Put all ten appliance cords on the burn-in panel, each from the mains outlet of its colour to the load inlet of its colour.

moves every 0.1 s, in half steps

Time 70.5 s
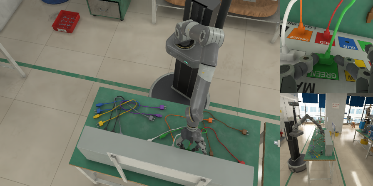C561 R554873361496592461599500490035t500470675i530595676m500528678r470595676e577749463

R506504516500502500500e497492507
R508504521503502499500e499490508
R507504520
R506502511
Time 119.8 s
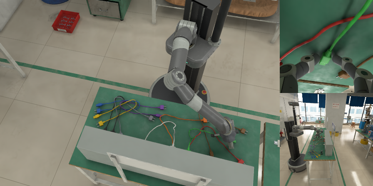C561 R631918389537593500501499600027t500473676i530622660m500523678r470624657e535808441

Rt500506500m500495500
Rt500506500m500495500
Rt500506500m500495500
Rt500507497m500490496r500499501
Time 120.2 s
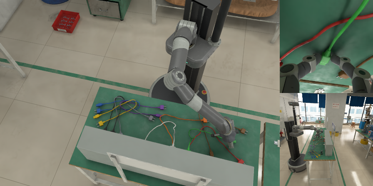C561 R631918389537593500501500600020t500476677i530621660m500520679r470624657e534808441

Rt500521491i500499500m500469485r500494505
Rt500533483i500496503m500453470r500493506
Rt500536480i500494505m500450466r500492506
R499500502i500495504m500450467r500492506
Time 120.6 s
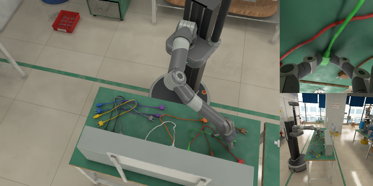C561 R631918389537593500501499600015t500479675i530613667m500517677r470616663e535808441

R499488502t500535481i500496503r500492506
R498472499500502500500t500533483i500496503m500452469r500492505
R492462494500516500500t500528487i500494504m500458476r500492505
R484460491500534500500t500523490i500493504m500465482r500492505
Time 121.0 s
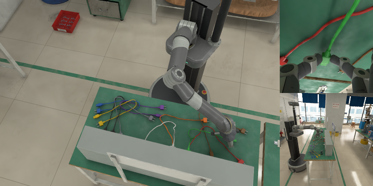C561 R630912388537593497510499599016t500479675i530608671m500518677r470607670e533804441

R478460486500548500500t500517493i500495503m500472487r500492505e479448513
R473462482500556500500t500521491m500467483r500492504e486444513
R470468479500560500500t500525489i500497501m500462480r500492504e497442512
R468474473500560500500t500529486i500498501m500458475r500494503e504446510
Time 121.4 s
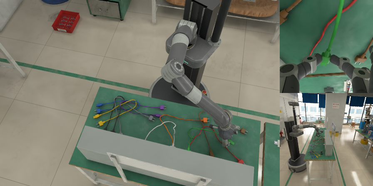C561 R623904383532593482551499586016t500479675i530602673m500517677r470597675e531792444

R464482472500560500500t500532484i500498501m500453471r500496502e511452509
R464488472500560500500t500535481i500497501m500450466e519458506
R465490470500560500500i500498501e524464504
R463494469500560500500i500498501e528470501
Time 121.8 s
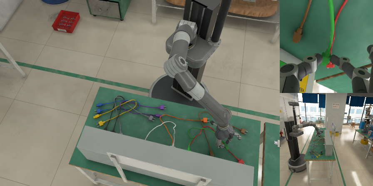C561 R615902376521593470584499555015t500479675i530600674m500517677r470594677e534782445

R461498468500562500500i500497501e529480499
R464498467499560502500e529488497
R465498470499556502500
R469498472500552500500i500498501
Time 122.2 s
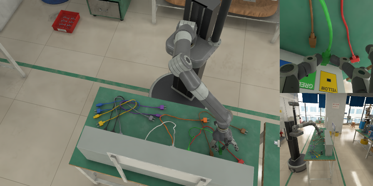C561 R607902369506593464599499513015t500479675i530596676m500517677r470594677e540779445

R473498476500540500500
R477500482499524502500
R487500490499510502500
Rt500533483i500499500m500452469
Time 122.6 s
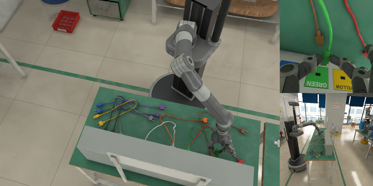C561 R603902366499593463600499497015t500479675i530594677m500517677r470594677e543780444

R500500500500500500500t500528487i500496501m500458476r500496501
Rt500523490i500494502m500465482r500494502
R499500497t500517493i500494502m500472487r500494502
R495498485498502499500t500516494i500499501m500475489r500499500
R491498470498506499500i500502499r500503499
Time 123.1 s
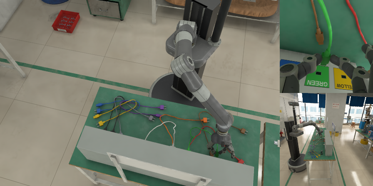C561 R602901363499593462600499496016t500478675i530590678m500518677r470589678e543780444

R487500458499508497500i500504499r500504499
R487502453497506497500i500503499r500504499
R487500460496504498500
R488498467498502499500i500501499
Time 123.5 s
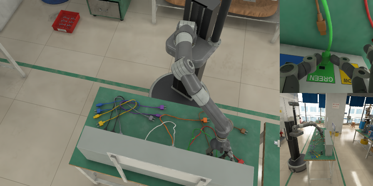C561 R600902354499592461600498492016t500478675i530593677m500518677r470593677e544785443

R492498473
R494500478
R494500482e497516497
R495500485
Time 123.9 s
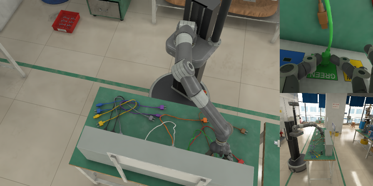C561 R599902349499592461600497492016t500478675i530593676m500518677r470594677e544788442

R493498482
R492498479t500520492i500501500m500470486r500501499
R495502485t500524490m500465482
Rt500527487m500460477
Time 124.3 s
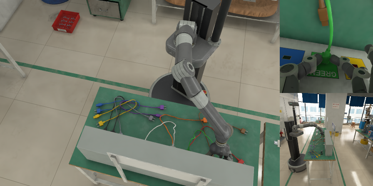C561 R598901348499592462600497492016t500479675i530595676m500517677r470594676e544790441

Rt500531485m500456473
Rt500533483m500451469
R496500490t500535481m500450466
R498500495
R500500500t500527487m500460477
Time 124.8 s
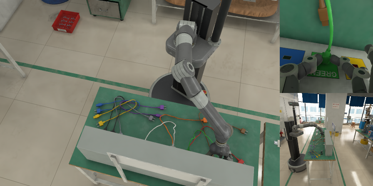C561 R598901348499592462600497492015t500479675i530595676m500517677r470594676e544789441

R499500502t500509497m500485495
Rt500499500m500500501
Rt500498500m500501500
R499502502
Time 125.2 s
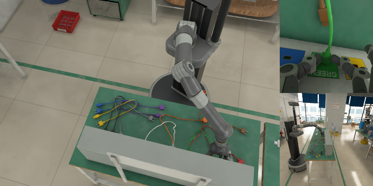C561 R598901348499592461600497492020t500477675i530595676m500520678r470594676e544789441

R502504510499502502500
R507504518501504503500
R511506524503504503500
R510506524
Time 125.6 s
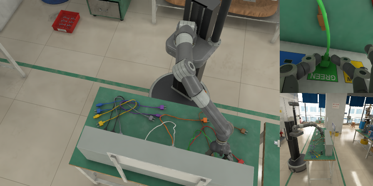C561 R599902351497592462599499489020t500476675i530595676m500520677r470594676e546787442

R505504515
Rt500501500i500506497m500501500r500506498
Ri500516491m500502500r500517491
Rt500502501i500529481m500498501r500528481
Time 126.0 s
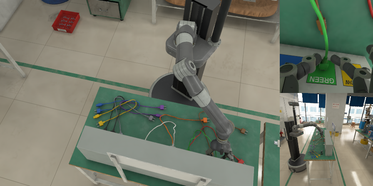C561 R600903353497592462599499489020t500477675i530601673m500520677r470602673e546787442

Rt500503501m500497501r500523484
Rt500503501m500496501
R501500498t500504500m500495500
Rt500505500m500494500
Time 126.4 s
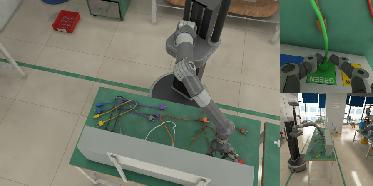C561 R600903353497592462599499489013t500480676i530624657m500516678r470625657e546787442

Rt500501500m500494500
Rt500499500m500494500
Rt500506498i500499500m500490496
Rt500521491i500494505m500471484r500496503
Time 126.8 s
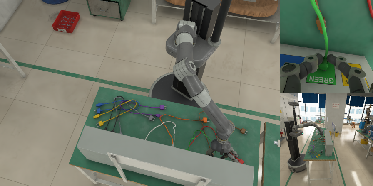C561 R600903353497592462599499489007t500480676i530624657m500511679r470625657e546787442

Rt500533483i500493506m500457470r500492506
Rt500528486i500492506m500462475r500493506
R500498500t500522490i500492506m500469482r500492506
R499498497t500522490i500492506m500467481r500492506
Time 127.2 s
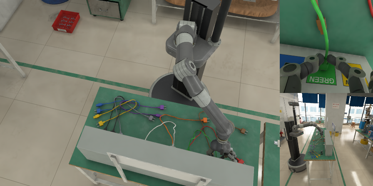C561 R600903353496592462599499489004t500483675i530615665m500510678r470616664e546787442

R498498490t500526487i500492505m500462476r500492506
R495498485t500529485i500492505m500458472r500492505
R493498480499500502500t500533482i500492505m500454467r500492505
R492500473t500535479i500492505m500450462
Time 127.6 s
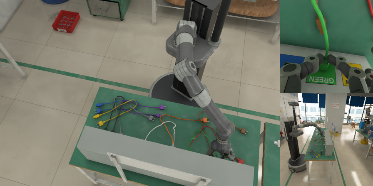C561 R600903353496593463599500489003t500484675i530605671m500510677r470606671e547788441

R490498467i500491504r500494503
R491498470i500494503
Ri500495502r500496502
Rr500496502
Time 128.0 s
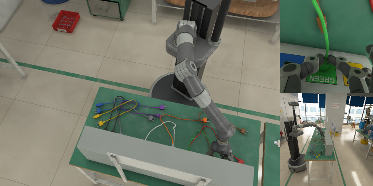C561 R599903351496593464599500488003t500484674i530596676m500510677r470600674e548789441

hold
hold
R497498488r500497501
R499498502t500534481m500451464r500498500
R499498502t500526487i500507497m500461475r500506497
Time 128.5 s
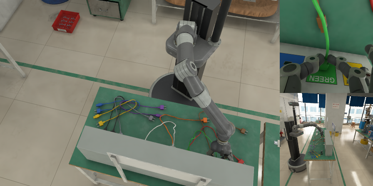C561 R599903352496593463599500489003t500484674i530595676m500510677r470595676e547787441

R499498502t500509496i500517491m500486492r500519489
Rt500497501i500522487m500505500r500522487
Rt500495501m500508500r500519487
Ri500514489m500507501r500513490
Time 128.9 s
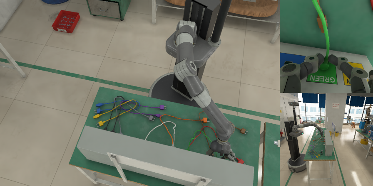C561 R599903352496593462599500489010t500482675i530616664m500515677r470617663e547787441

R501496503t500493501m500507501
R511478515t500491500m500509500e493484506
R527458529500496500500m500507500
R552452531500474500500
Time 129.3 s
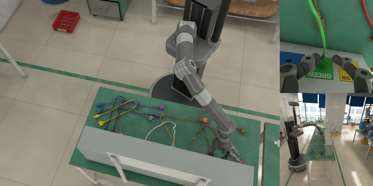C561 R602898355496592462600500490028t500474676i530624657m500524678r470624657e546783443

R579462525501450498500t500496500m500503500
R593480511503440499500t500491500m500509500
R602496500502438501500m500508500
R605508492500438500500e526556480
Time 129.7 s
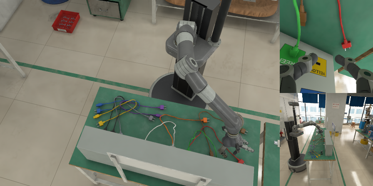C561 R622893358512593465595500532043t500466676i530624657m500532678r470624657e549784442

R599518492501438498500
R566546493501440498500
R532570496499444497500
R510572498499458497500
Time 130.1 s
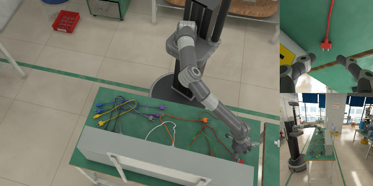C561 R638902357527593475571499571047t500464676i530624657m500534678r470625657e554800438

R499554497498474499500
R500528500498488499500
R499510502
hold
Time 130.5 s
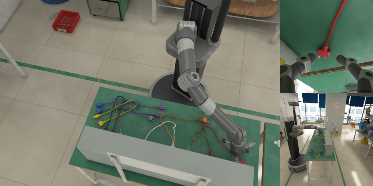C561 R638910357530593478561499579047t500464676i530624657m500534678r470624657e554807438

hold
hold
hold
R502510494500498500500
R507520490500496500500
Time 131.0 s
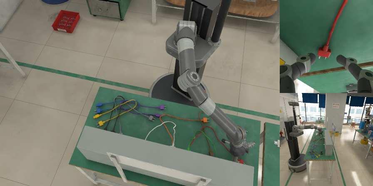C561 R638911357530593478561499579047t500464676i530624657m500534678r470624657e554808438

R509528489500496500500
R508528492
R502524494498498499500
R501518498
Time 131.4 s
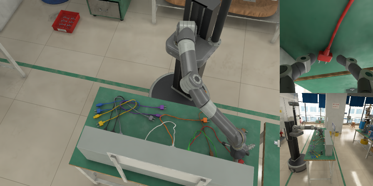C561 R640917355531593478559499581047t500464676i530624657m500534678r470624657e558814438

R501510498500500500500
hold
hold
hold
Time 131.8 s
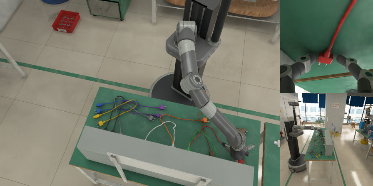C561 R640918354531593478559499581047t500464675i530624657m500534678r470624657e558815438

Rt500504501m500495500
hold
Rt500504500m500495500
Rt500506500m500495500
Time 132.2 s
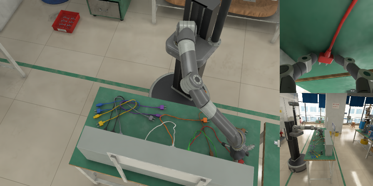C561 R640918354531593478559500580040t500466676i530624657m500529678r470624657e558815438

Rt500506500m500495500
Rm500495500
Rt500501499m500498499
Rt500515495i500497503m500478492r500498502
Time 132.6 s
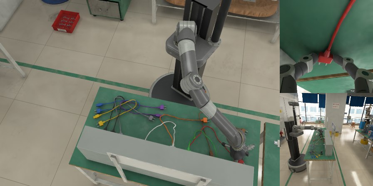C561 R640918354531593478559500581034t500469676i530624657m500526678r470624657e558815438

Rt500529488i500493506m500459479r500495505
Rt500538482i500493506m500448468r500491507
R501492503i500492506m500449469r500492507
R500476504t500537483i500492506r500492506e486486503
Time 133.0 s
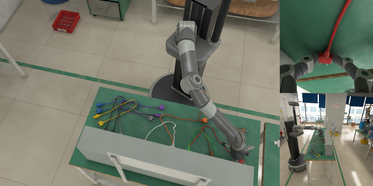C561 R640917355531593478559499581029t500471675i530616664m500524677r470616665e558814438

R493452506500508500500t500532486i500492506m500454475r500492506
R483430510500526500500t500527490i500492505m500461481r500492505
R474416515500540500500t500521493i500492505m500468487r500492505
R468408519502546501500t500522492i500492505m500467485r500492505e472406514
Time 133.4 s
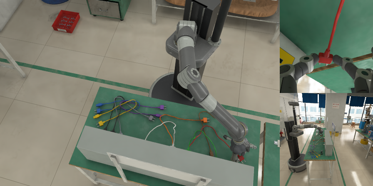C561 R636901357525592472575499566030t500471675i530606671m500524677r470606671e553800438

R459408520502548501500t500526490i500492505m500462482r500493504e476406520
R450414520502550501500t500530488i500495503m500457478
R437422521502552501500t500533485i500498501m500452473r500498501
R427432523502552501500t500537483m500448469r500499500
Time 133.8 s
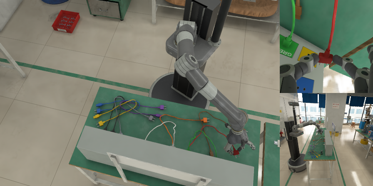C561 R623883362513593464595499532030t500471675i530600675m500524677r470600674e548779444

R419446522502548501500r500499500
R419456522502546501500t500536483r500498500e472444531
R427468519502540501500r500497501
R444476515502528501500i500499500r500496502
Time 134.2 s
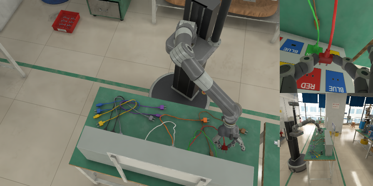C561 R606874366501593462600499501029t500472675i530600675m500524677r470597675e541765451

R466486509502516501500
R484494502t500534485i500498500m500451472r500497501
Rt500529488i500495502m500457478r500496502
R500500500t500524491i500492504m500464483r500493503
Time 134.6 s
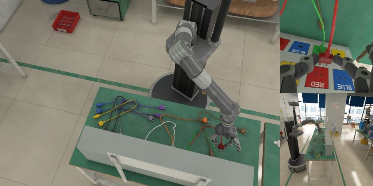C561 R603873366499593463600499496030t500471675i530596676m500524677r470593677e540763453

Rt500518494i500492504m500472489
R499498493t500516495i500496501m500474490r500498500
R493498475500502500500i500500499r500503499
R490500463500504500500
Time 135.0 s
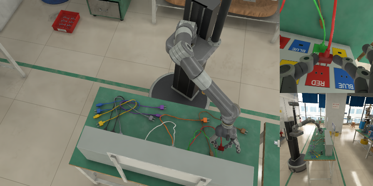C561 R602872363499593463600499495031t500471675i530590678m500524677r470591678e541764452

R486500455500504500500i500503499r500504498
R486500455
R488500462500502500500
R491498470i500501499r500502499
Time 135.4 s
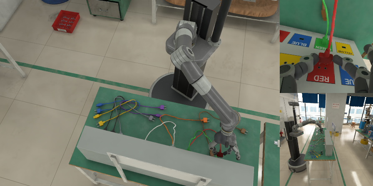C561 R600873354498593463600499493031t500471675i530593677m500524677r470593677e542769449

R494498478
R494500482
R494500482
R494498482
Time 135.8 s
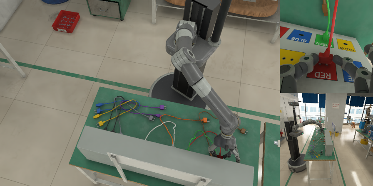C561 R599873350498593463600499493031t500471675i530594676m500524677r470594676e543771448

R494498482
R492500477t500521493i500501500m500469487
R492502477t500525491m500464483
R493498475t500528488m500459479e499516493
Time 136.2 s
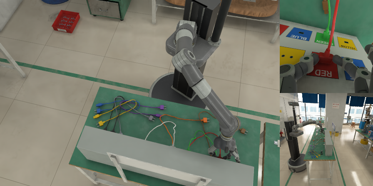C561 R598872348498593464600499493030t500471675i530595676m500524677r470594676e544773447

R491500470t500532486m500454475
R490502467t500535484m500450471
Rt500536483m500448469
hold
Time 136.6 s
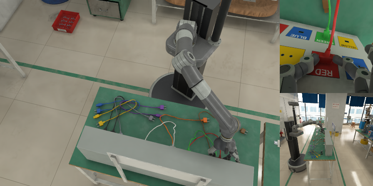C561 R598873346498593464600499492029t500472675i530595676m500524677r470595676e544775446

hold
R498498490
R501498503t500528489m500458479
R500498504t500510497m500484495
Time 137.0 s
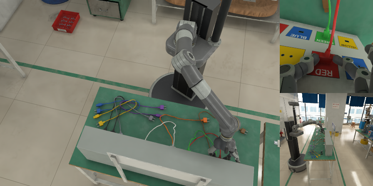C561 R598873347498593463600499492030t500472675i530595676m500525677r470595676e544774446

Rt500499500m500500501
Rt500498500m500501500
Rt500498500m500501500
Rm500500499
R500498504t500497500m500502499
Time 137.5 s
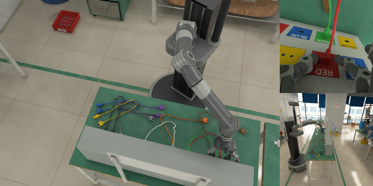C561 R598872347498593463600499493036t500469675i530595676m500528678r470595676e543773447

R505480519
R511460540t500498500
R519452567i500510495m500503500r500510495
R523458584t500503501i500530481m500498501r500530481e485438539
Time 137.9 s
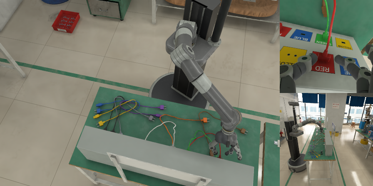C561 R600866356498593463600499493040t500467675i530597675m500530677r470597675e542765451

R526474593m500497501e488444538
R528490599t500504501e493450536
R529498601t500508498i500503497m500488497r500503498e500454535
R529500601t500501500i500501498m500498500r500502498e503456534
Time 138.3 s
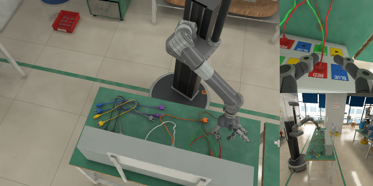C561 R606862377498593462600499493031t500471676i530623658m500525678r470624658e540753460

R528500603m500502500e506458533
R524500602i500502498e507460534
R509504602502504501500m500503501r500503497e504462536
R485508596502510501500e496464540
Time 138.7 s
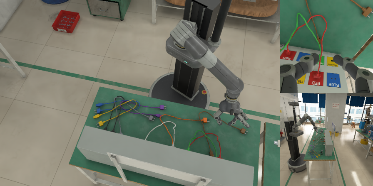C561 R610862400497593462600499492032t500471676i530625656m500527678r470622659e541743468

R452512577503512499500r500504496
R424516557503514499500
R407520539502516501500
R402520530502516501500e462482538
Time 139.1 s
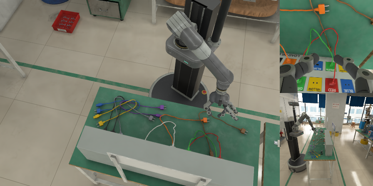C561 R595866413494593463598499481033t500471676i530625657m500527678r470622659e536736478

R401518528500514500500e460486537
R400518527500514500500
R400520525502516501500
R402520526502516501500
